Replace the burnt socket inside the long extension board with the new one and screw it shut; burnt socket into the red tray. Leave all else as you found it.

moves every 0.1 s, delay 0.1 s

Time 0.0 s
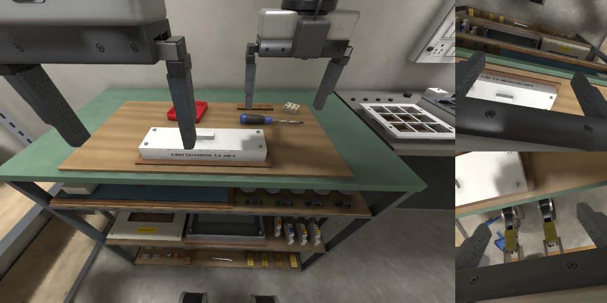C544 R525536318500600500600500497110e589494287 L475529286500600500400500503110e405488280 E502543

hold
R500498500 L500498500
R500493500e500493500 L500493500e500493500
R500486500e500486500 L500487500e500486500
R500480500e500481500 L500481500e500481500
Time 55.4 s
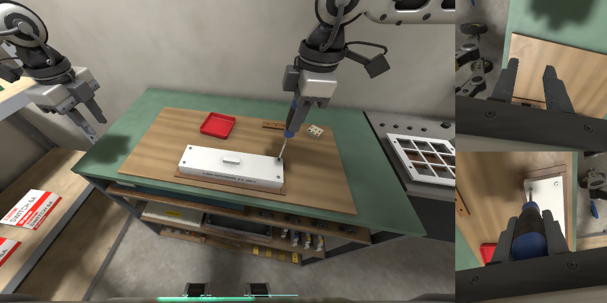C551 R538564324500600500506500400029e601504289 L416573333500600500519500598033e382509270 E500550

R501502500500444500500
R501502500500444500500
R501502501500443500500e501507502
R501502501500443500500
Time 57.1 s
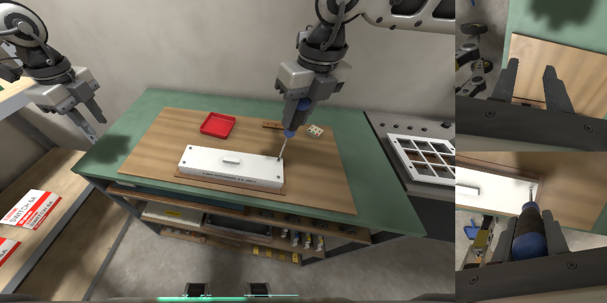C551 R538562324500600500597500524029e602509290 L416573333500600500519500598033e382509270 E500550

R500483497500501500500
R497484482500506500500
R494487468500511500500
R495493468500511500500
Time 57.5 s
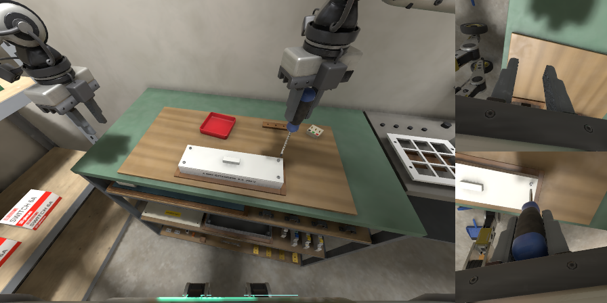C551 R537556319500600500598500518029e603506288 L416573333500600500519500598033e382509270 E500550

R496498476500512500500e503492494
R498500488500527500500e501491495
R499500496500543500500e499491496
R500500500500551500500e499492497
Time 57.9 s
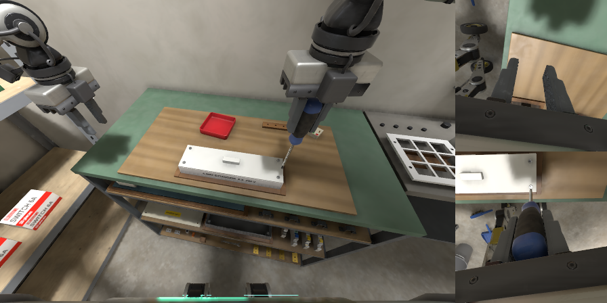C551 R536555310500600500599500485029e603503285 L416574333500600500519500598033e382509270 E500550

R500500500500553500500
R500500500500553500500
R500500500500553500500e498490495
R499499501500553500500
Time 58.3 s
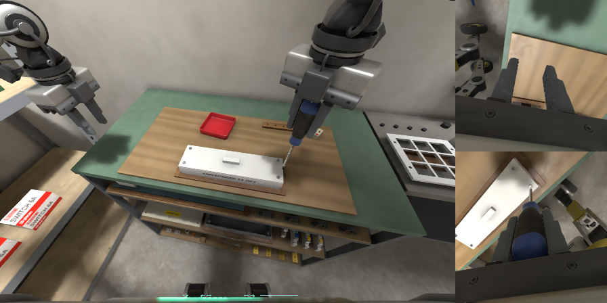C551 R536555310501600500560499420029e603499284 L416574333500600500519500598033e382509270 E500550

R500499500500553500500
R500500500501553500500e499490495
R500500500501553500500
R500499500500553500500
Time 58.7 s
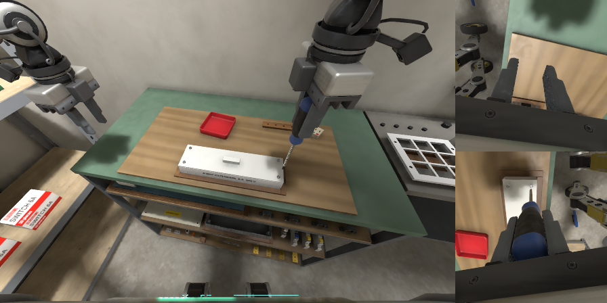C551 R536555310500600500485500401029e602495282 L416573333500600500519500598033e382509270 E500550

R500500500500554500500e497488495
R500500500500554500500
R500500500500553500500
R500500500500553500500e495488493
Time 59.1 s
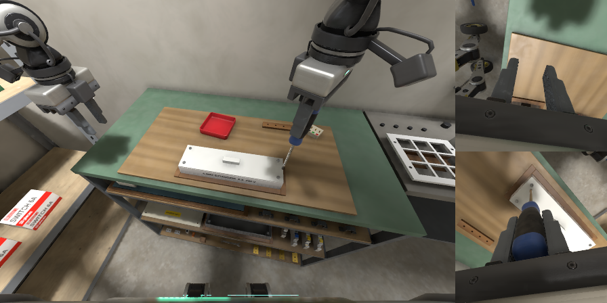C551 R536555310500600500419500442029e601491280 L416574333500600500519500598033e382509270 E500550

R500499500500553500500
R500499500500553500500
R500500500500553500500
R500500500500553499500e492485493
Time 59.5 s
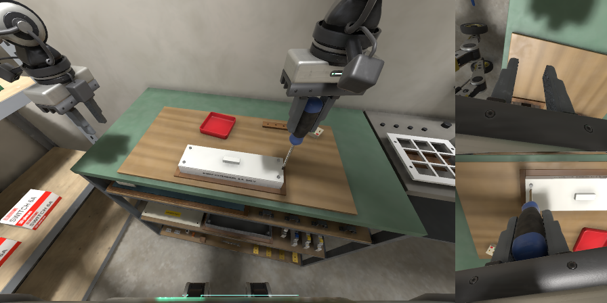C551 R536555310500600500401500517029e599485277 L416573333500600500519500598033e382509270 E500550

R500500500500553499500
R500499500500553500500e494490495
R500499500500549500500e498495497
R500500500500531500500
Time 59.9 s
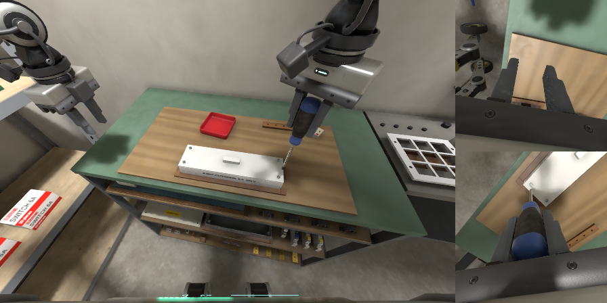C551 R536555310500600500442500581029e596481275 L416573333500600500519500598033e382509270 E500550

R500500500500512500500
hold
hold
R500510500
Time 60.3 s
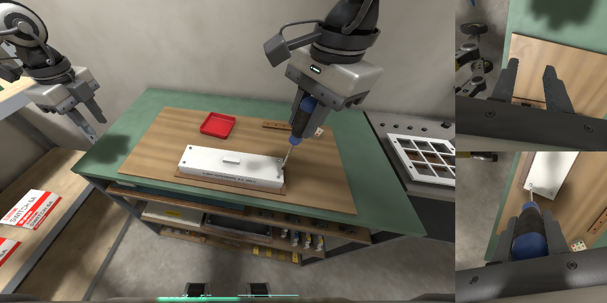C551 R536555310500600500458500591029e596480275 L416573333500600500519500598033e382509270 E500550

R500519500
R500520500
R500515500500498500500e503510508
R500511500500491500500e507515509
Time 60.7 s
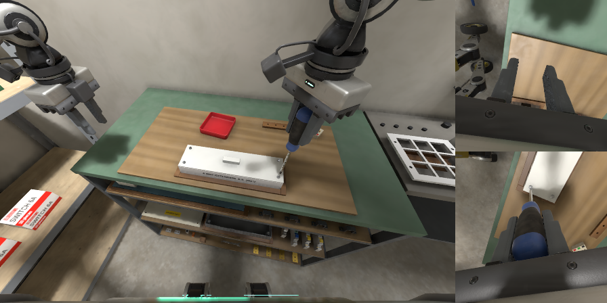C551 R536562310500600500458500591029e596483278 L416573333500600500519500598033e382509270 E500550

R500508500500482500500e507514508
R500505500500466500500e506512506
R499503500500452500500e506512506
R500503500500446500500
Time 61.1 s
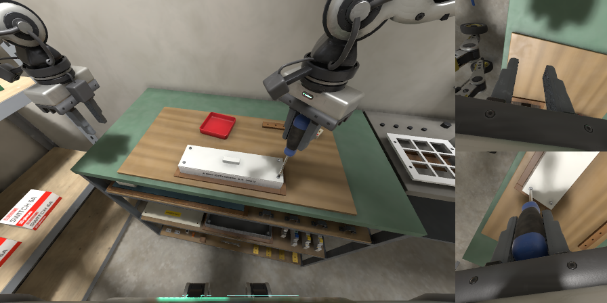C551 R536564310500600500427500569029e598489281 L416573333500600500519500598033e382509270 E500550

R500504500500444500500
R500503500500444500500
R500502499500444500500e504510504
R500502499500443500500
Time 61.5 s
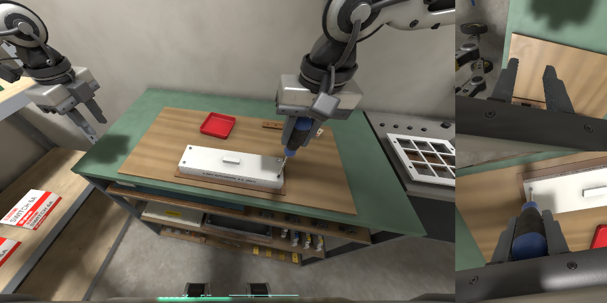C551 R535564310500600500400500494029e600494283 L416573333500600500519500598033e382509270 E500550

R500502499500443500500
R501502499499444500500e504510503
R501502499499444500500
R501502499500444500500
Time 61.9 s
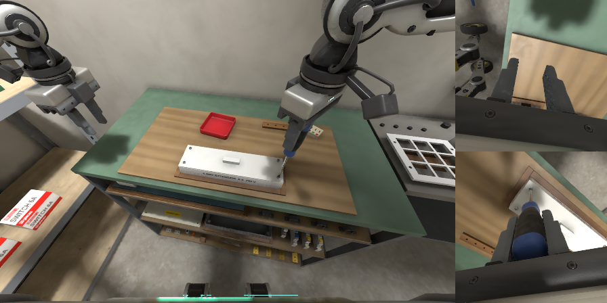C551 R535564310500600500438500422029e602499285 L416574333500600500519500598033e382509270 E500550

R501502499500444500500e503509502
R501502500499444500500
R501502500499444499500
R501502500500444499500e501508503
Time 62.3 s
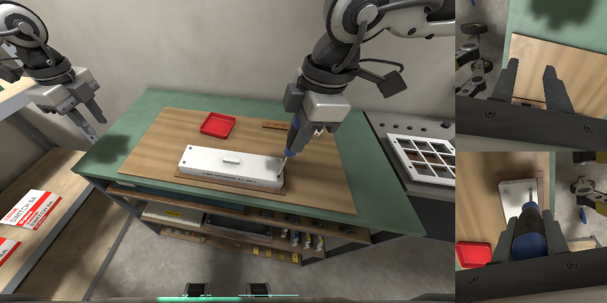C551 R535564310500600500516500401029e603503286 L416573333500600500519500598033e382509270 E500550

R501502500500443500500
R501503500500443500500
R501503501500444500500e501507502
R501503501500444500500
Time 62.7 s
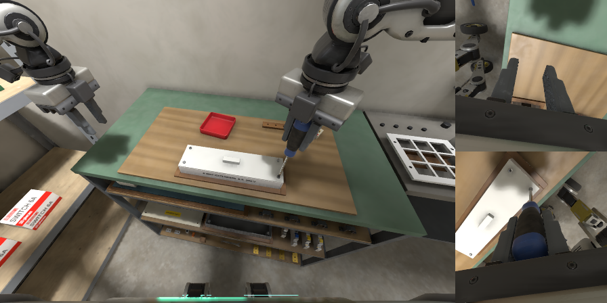C551 R535564310500600500584500445029e604506287 L416573333500600500519500598033e382509270 E500550

R500503501500444500500
R500503501500444500500e501506502
R500503501500447500500
R500503500501467500500
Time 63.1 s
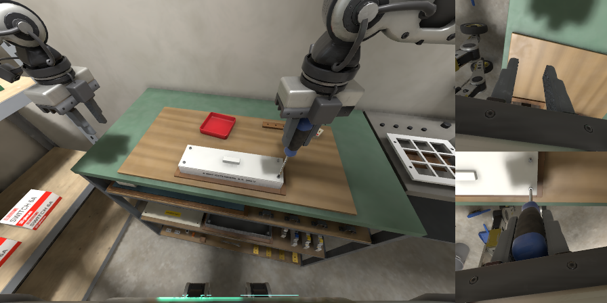C551 R536564310500600499597500524029e604509288 L416573333500600500519500598033e382509270 E500550

R500503500501488500500
hold
hold
R500499501500492500500
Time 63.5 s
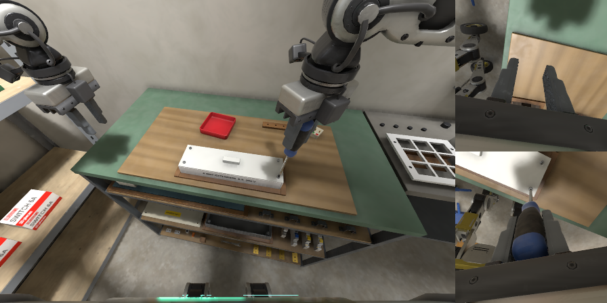C551 R536564310500600500590500543029e604509288 L416573333500600500519500598033e382509270 E500550

R501497500500489500500
R500496500500512500500
R500497499500539500500
R499498499500553500500e499490497
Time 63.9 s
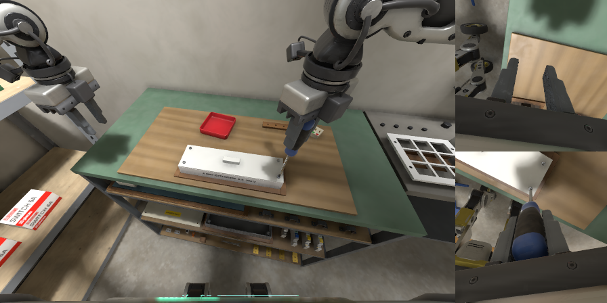C551 R536563310500600500594500535029e604509287 L416573333500600500519500598033e382509270 E500550

R499499500500556500500
R499499500500556500500
R500500500500555500500e499491497
R500500500501555500500
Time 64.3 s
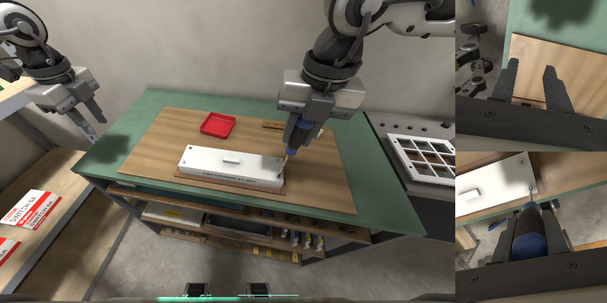C551 R535563310500600500589500455029e604505286 L416573333500600500519500598033e382509270 E500550

R499500499500556500500
R499500500500556500500e497491498
R499500501500556500500
R500499501500556500500
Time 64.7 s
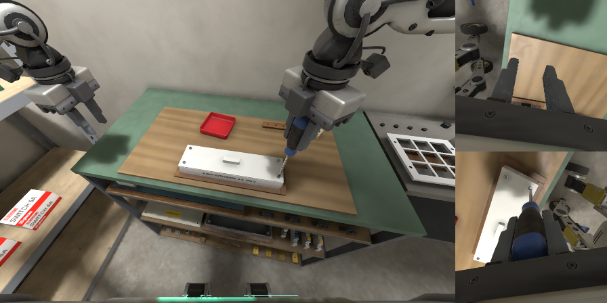C551 R535563310500600500527500404029e603501285 L416573333500600500519500598033e382509270 E500550

R500499500500556500500e497490497
R500500500500556500500
R499500501501556500500
R500500501500555500500e496489496
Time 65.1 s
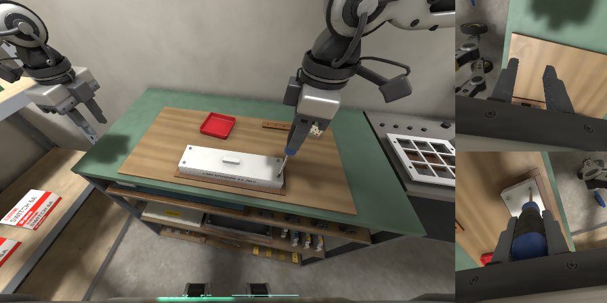C551 R535563310500600500447500415029e602498284 L416574333500600500519500598033e382509270 E500550

R500500500500555500500
R501500500500556500500
R501500501500556500500e495488495
R501499501500556500500
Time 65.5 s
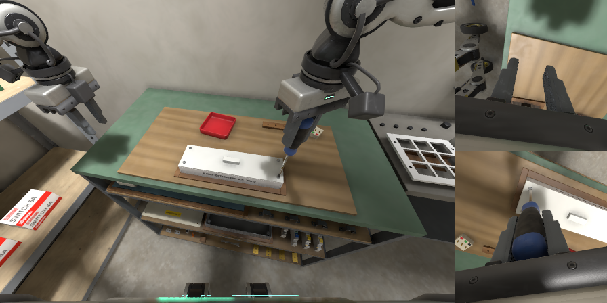C551 R535563310500600500402500481029e600492282 L416573333500600500519500598033e382509270 E500550

R500499500500556500500
R500500499500556500500
R501500500500556500500e493486494
R501499500500555500500
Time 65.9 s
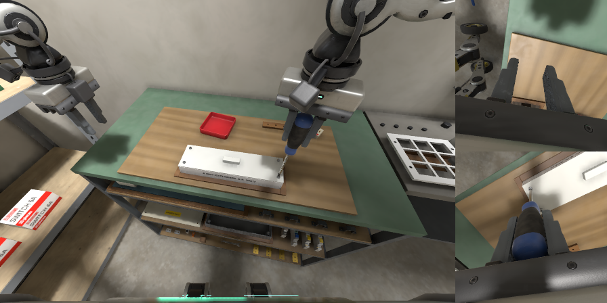C551 R535563310500600500420500560029e598487280 L416573333500600500519500598033e382509270 E500550

R500500500500553500500
R500503500500541500500
R500505500500522500500
R500505500500490500500
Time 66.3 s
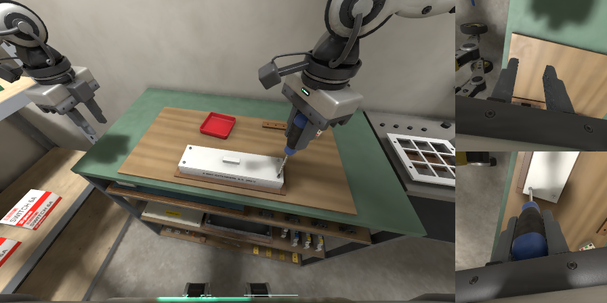C551 R536564310500600500475500597029e595483278 L416573333500600500519500598033e382509270 E500550

R500503500500461500500
R500503501500446500500e507513506
R500502500500443500500
R499502500500443500500
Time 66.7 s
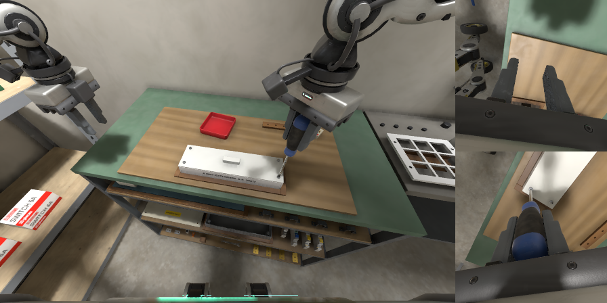C551 R535564310500600500428500569029e598488281 L416573333500600500519500598033e382509270 E500550

R499503500500443500500
R500502500499443500500e505512505
R500502499499443501500
R500502499500443501500
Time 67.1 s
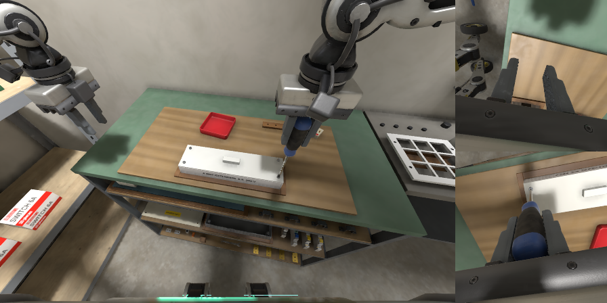C551 R535564310501600500400501493029e600493283 L416573333500600500519500598033e382509270 E500550

R501503499500443500500e505511504
R501503499499443500500
R501502499499443500500
R501502499499443500500e503510503
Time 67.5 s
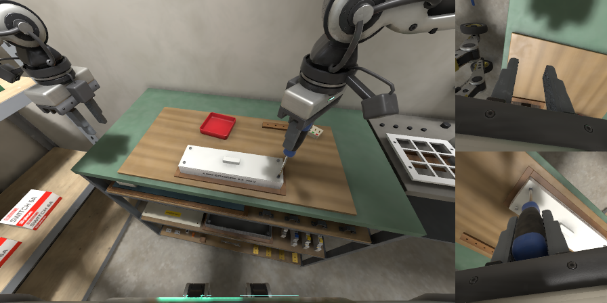C551 R535564310500600500438500422029e602498284 L416574333500600500519500598033e382509270 E500550

R501502500500443500500
R501502500500443500500
R501502500500443500500e502510503
R501502500500444500500
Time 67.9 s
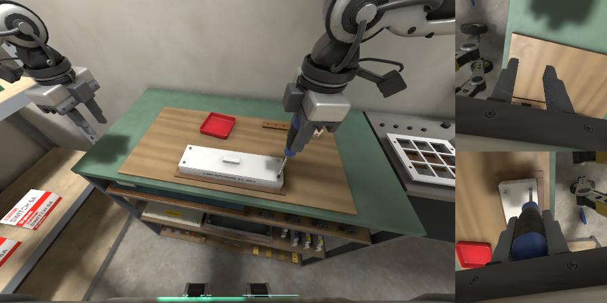C551 R535564310500600500516500401029e603502285 L416574333500600500519500598033e382509270 E500550

R501502500500443500500
R501502501500443500500e501507502
R501502501500443500500
R500502501500443500500
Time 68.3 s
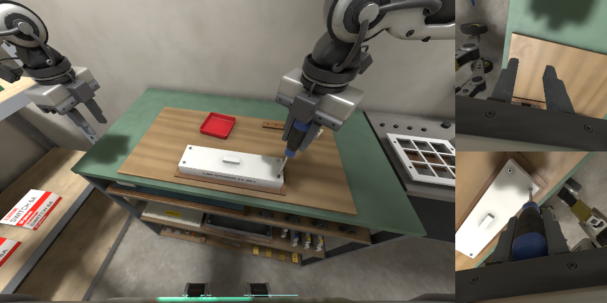C551 R536564310500600500583500445029e604505286 L416573333500600500519500598033e382509270 E500550

R500502501500443500500
R500502501500443500500e501507502
R500503501500447500500
R500503501500466500500
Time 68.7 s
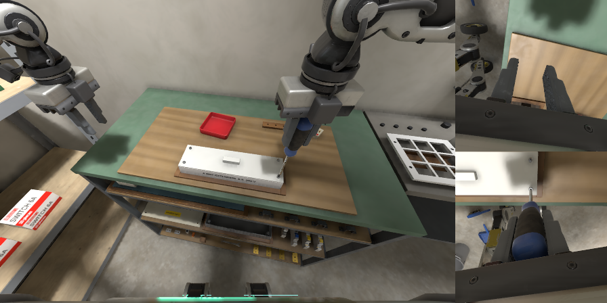C551 R536564310500600500597500524029e604508288 L416573333500600500519500598033e382509270 E500550

hold
hold
hold
R501499500501491501500
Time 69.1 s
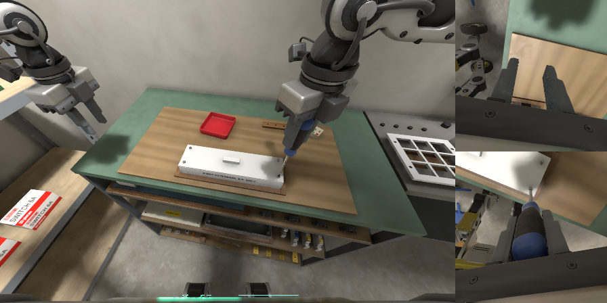C551 R536564310501600500591500542029e604508288 L416573333500600500519500598033e382509270 E500550

R501497499501488501500
R500496499500511500500
R500497500500539500500e498491498
R500498500500553500500
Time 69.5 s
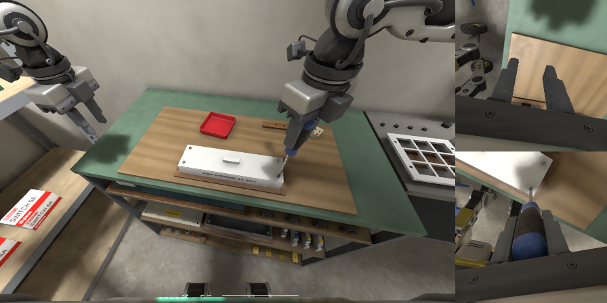C551 R536563310500600500594500535029e604507287 L416573333500600500519500598033e382509270 E500550

R500499499500556500500
R499500499500556500500e498492498
R499500500500555500500
R499500500500556500500
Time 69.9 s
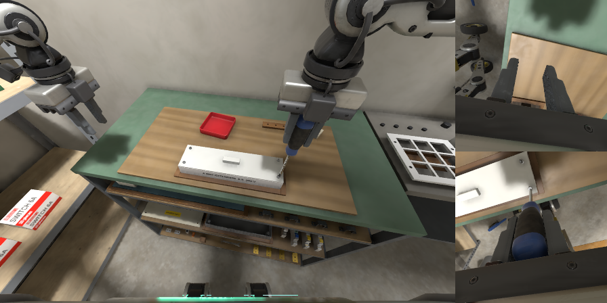C551 R535563310500600500589500455029e604504286 L416573333500600500519500598033e382509270 E500550

R499499500500556500500e498490497
R499500501500556500500
R500500501501556500500
R500500500500556500500e498490497
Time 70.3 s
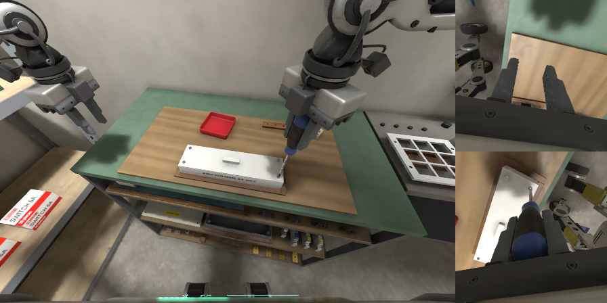C551 R535563310500600500527500404029e603500285 L416573333500600500519500598033e382509270 E500550

R500499500500555500500
R499499501500555500500
R500500501500556500500e496489496
R500500501500556500500
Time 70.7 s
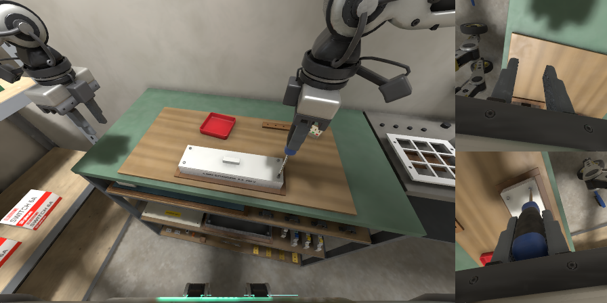C551 R535563310500600500448500415029e601496284 L416574333500600500519500598033e382509270 E500550

R500500500500556500500
R500500500500556500500e496489495
R501499501500556500500
R501499501500556499500
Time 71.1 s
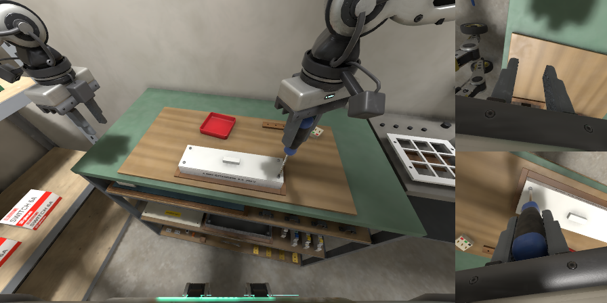C551 R535563310500600500402500482029e600491282 L416573332500600500519500598033e382509270 E500550

R500500500500555499500e494486495
R500500500500555500500
R501499500500556500500
R501500500500556500500
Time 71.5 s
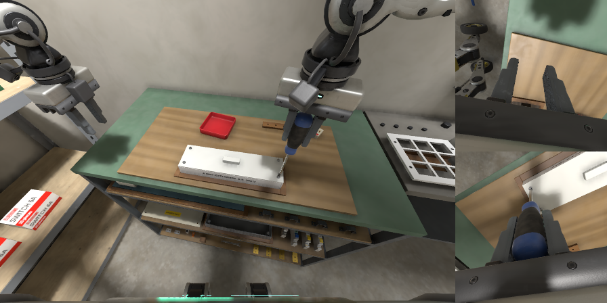C551 R535563310500600500420500560029e597486279 L416573333500600500519500598033e382509270 E500550

R500501500500553500500e497494497
R500503499500541500500
R500505500500523500500
R500504500500490500500
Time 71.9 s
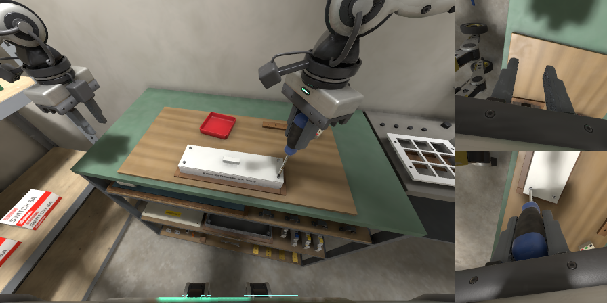C551 R536564310500600500475500597029e596484279 L416573333500600500519500598033e382509270 E500550

R500503500500460500500
R500503500500446500500
R500503500500444500500
R500503500500443500500
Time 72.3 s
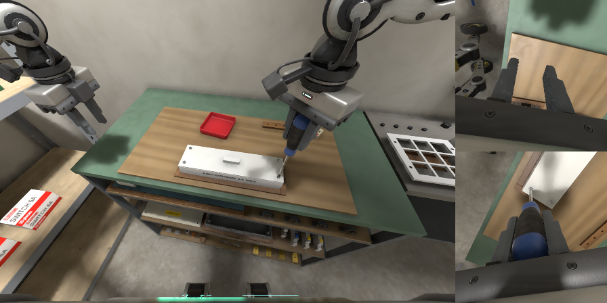C551 R535564310500600500428500569029e598489281 L416573333500600500519500598033e382509270 E500550

R500503500500443500500e506513505
R500503500499443500500
R500503499499443500500
R500503499500443500500e505510503
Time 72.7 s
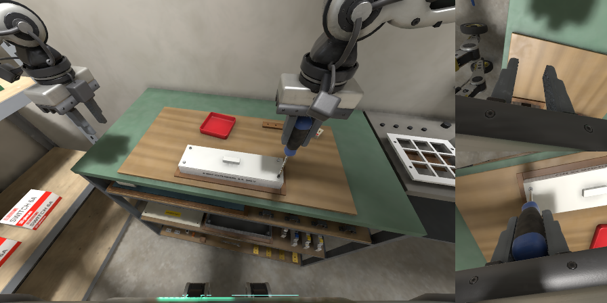C551 R535564310501600500400501493029e600495284 L416573333500600500519500598033e382509270 E500550

R501503499500443501500
R501503499499443500500
R501503499499443500500
R501503499499443500500e503509503
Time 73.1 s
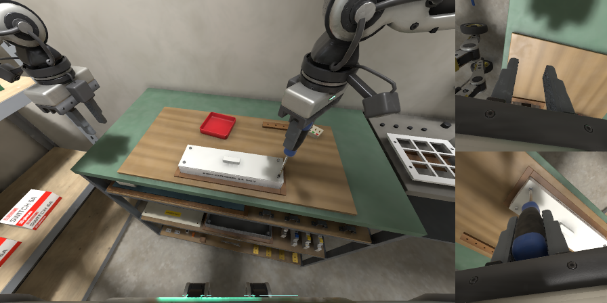C551 R535564310500600500438500422029e602499285 L416573333500600500519500598033e382509270 E500550

R501503500500443500500
R501503500500443500500
R501503500499444500500
R501503500500444500500e502508502
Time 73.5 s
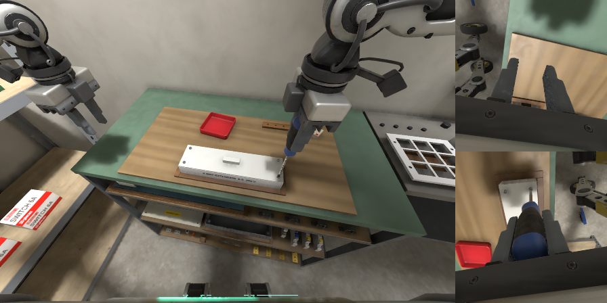C551 R535564310500600500516500401029e603503286 L416573333500600500519500598033e382509270 E500550

R501503500500443500500
R501503501500443500500
R501503501500443500500e501508502
R501503501500443500500
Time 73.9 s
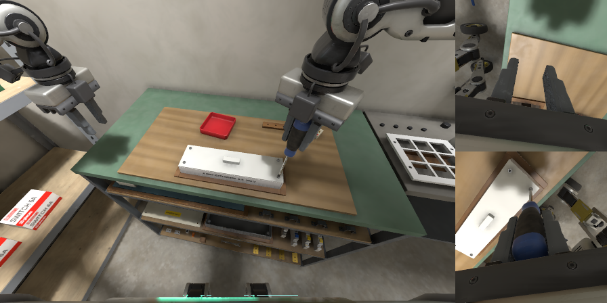C551 R535564310500600500583500445029e604506287 L416574333500600500519500598033e382509270 E500550

R501503501500443500500
R501503501500443500500
R500503501500447500500e501506502
R500503501500466500500
